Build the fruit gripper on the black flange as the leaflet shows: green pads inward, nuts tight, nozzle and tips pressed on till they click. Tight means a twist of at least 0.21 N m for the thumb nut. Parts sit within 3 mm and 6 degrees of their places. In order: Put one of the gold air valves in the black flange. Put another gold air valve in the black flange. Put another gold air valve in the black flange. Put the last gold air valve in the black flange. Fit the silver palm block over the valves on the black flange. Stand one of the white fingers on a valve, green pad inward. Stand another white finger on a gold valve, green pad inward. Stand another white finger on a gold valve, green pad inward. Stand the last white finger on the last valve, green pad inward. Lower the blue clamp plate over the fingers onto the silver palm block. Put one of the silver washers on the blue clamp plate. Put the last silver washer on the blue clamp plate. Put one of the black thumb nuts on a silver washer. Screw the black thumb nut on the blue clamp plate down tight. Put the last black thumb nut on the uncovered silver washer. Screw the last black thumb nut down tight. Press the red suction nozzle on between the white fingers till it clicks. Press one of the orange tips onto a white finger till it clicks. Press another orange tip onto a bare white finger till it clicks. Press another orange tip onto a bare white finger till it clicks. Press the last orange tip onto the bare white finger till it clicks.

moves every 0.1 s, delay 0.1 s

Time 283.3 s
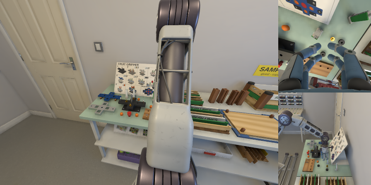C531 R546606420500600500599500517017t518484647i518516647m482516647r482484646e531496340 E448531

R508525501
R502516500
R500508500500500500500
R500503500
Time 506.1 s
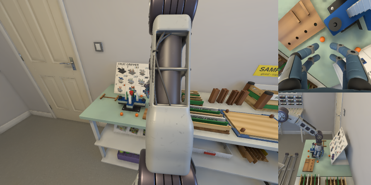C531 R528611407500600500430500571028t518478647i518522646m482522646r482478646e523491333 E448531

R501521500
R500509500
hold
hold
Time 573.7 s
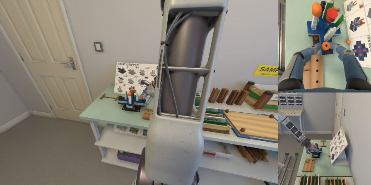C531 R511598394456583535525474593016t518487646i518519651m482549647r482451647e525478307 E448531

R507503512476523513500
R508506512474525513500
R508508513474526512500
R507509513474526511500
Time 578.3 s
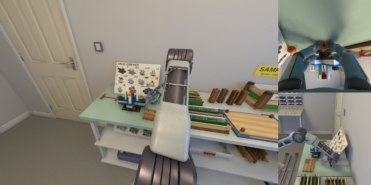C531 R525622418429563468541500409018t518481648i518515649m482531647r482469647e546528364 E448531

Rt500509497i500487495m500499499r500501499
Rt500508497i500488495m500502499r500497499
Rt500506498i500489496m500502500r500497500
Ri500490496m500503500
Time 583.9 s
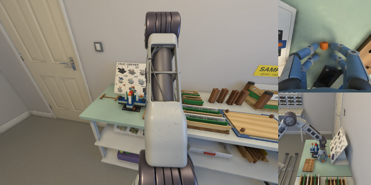C531 R521625417500600500526500404031t518476646i518523646m482523646r482476646e520500346 E448531

hold
Rt500503500i500497500m500497500r500503500
Rt500507500i500493500m500494500r500506500
Rt500510500i500490500m500491500r500509500
Rt500502500i500499500m500499500r500501500
Rt500505498i500492497m500492498r500508498
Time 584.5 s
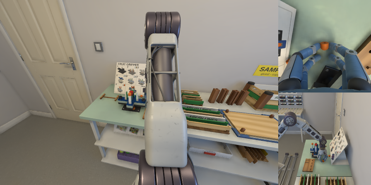C531 R521625417500600500526500404019t518483647i518518647m482517646r482483646e520500346 E448531

Rt500511495i500482492m500485493r500515493
Rt500516493i500475489m500477490r500523490
Ri500477490m500483492r500517492
Rt500517493i500477490m500488495r500512495
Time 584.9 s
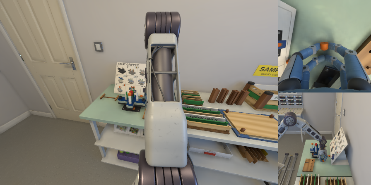C531 R521625417500600500526500404016t518484646i518516646m482505642r482494642e520500346 E448531

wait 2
R500497500499500502500
R501493500498499505500
R503492500495498511500
R504493500492496518500
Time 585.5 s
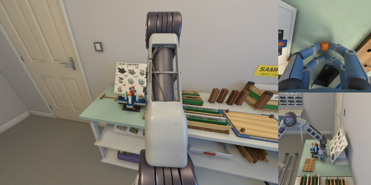C531 R522622417493600496528498404016t518484646i518516646m482505642r482494642e522500346 E448531

R504495501489495524500
R505495501488494528500
R506497501488494531500
R506498501489495532500
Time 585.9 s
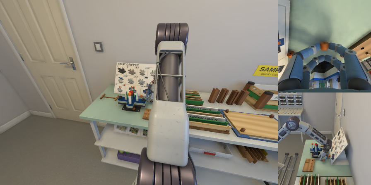C531 R522620417459589479537495407016t518484646i518516646m482505642r482494642e534510354 E448531

R506500501489495532500
R506500501490495530500
R506501501491496526500
R505501501493498521500
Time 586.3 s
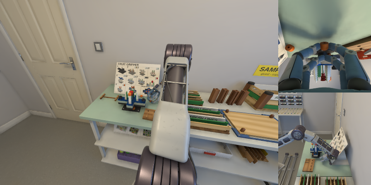C531 R524619417432565466544498410016t518484646i518516646m482505642r482494642e543523362 E448531

R503502500495499513500
hold
hold
hold
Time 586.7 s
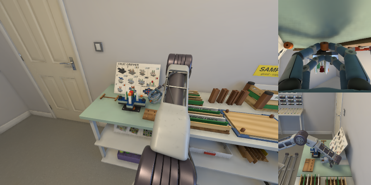C531 R524619417424552461545500411016t518484646i518516646m482505642r482494642e548534366 E448531

R500503500
R500505500
R500505500
R500503500
R500502500
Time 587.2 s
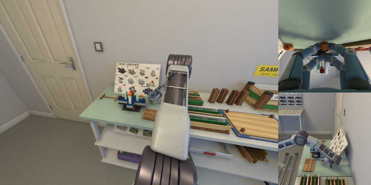C531 R524621417424552461545500411016t518484646i518516646m482505642r482494642e548535367 E448531

hold
hold
hold
R500501500
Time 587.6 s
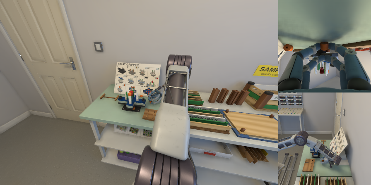C531 R524621417424552461545499411016t518484646i518516646m482505642r482494642e548535367 E448531

hold
hold
hold
R500501500
hold
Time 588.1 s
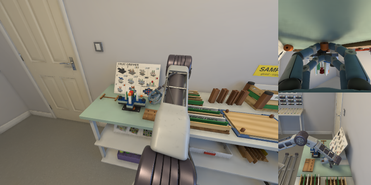C531 R524621417424552461545499411016t518484646i518516646m482505642r482494642e548535367 E448531

hold
Rt500509497i500488496m500494498r500506498
Rt501500500i500499500m500499500r500501500
Rt500499500i500501500m500501500r500499500
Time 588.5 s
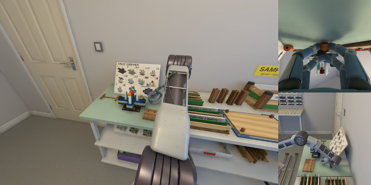C531 R525621417424552461545499411016t518484646i518516646m482506642r482494642e548535367 E448531

hold
R499501500t500500499i500501499m500501499r500499499
Rt500499500i500501500
Rt500495500i500505500m500505500r500495500
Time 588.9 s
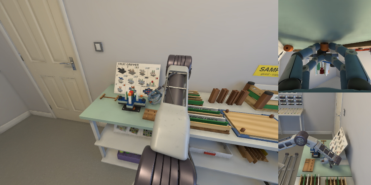C531 R524621417424552461545499411020t519482646i518518646m482507642r482492642e548535367 E448531

Rt500494501i500506501m500511503r500489503
Ri500505500m500513503r500488503
Rt500499500i500502500m500511503r500490503
Rm500507502r500493502
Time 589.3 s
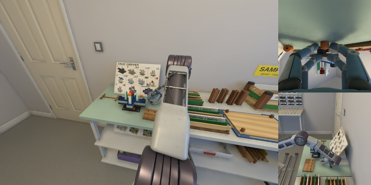C531 R524622417424552461545499411031t519476647i518523646m482518645r482482645e548535367 E448531

hold
Rm500502501
Rt500499500
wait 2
R500500499503500496500
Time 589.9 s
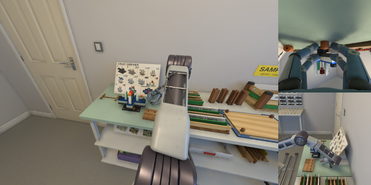C531 R524621417424552461545499411031t519476646i518523646m482523647r482477646e548535367 E448531

R499499499507499490500
R498497498511498483500
R497498498514497478500
R497498497516497474500
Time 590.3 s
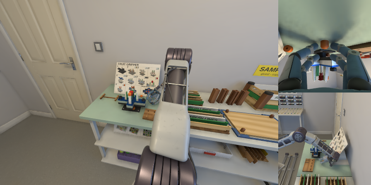C531 R524622417437571468547502412031t519476646i518523646m482523647r482477646e543523361 E448531

R496499497516496472500
R496499497516496472500
R496501497516495472500
R497502497514496473500
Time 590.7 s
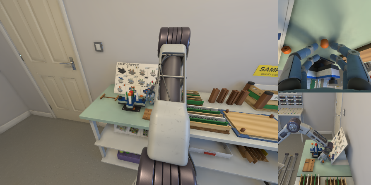C531 R524622416471595485553503416031t519476646i518523646m482523647r482477646e530506351 E448531

R496503498513496476500
R497502499510497481500
R498501499507498487500
R499501499503499493500
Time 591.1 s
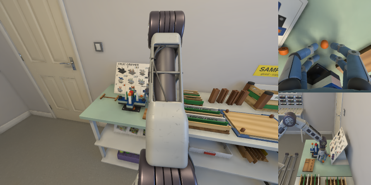C531 R523623416496600498557501418031t519476646i518523646m482523647r482477646e523499345 E448531

hold
R500501500
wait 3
R501501500
R501502500
